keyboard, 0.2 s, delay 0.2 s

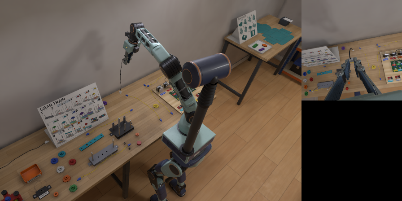R -74 936 1296, -20 96 18, 68 1 73, 16. Base. Camera 1384, 7 71 70, 100 -9 0

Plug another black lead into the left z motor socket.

> x16
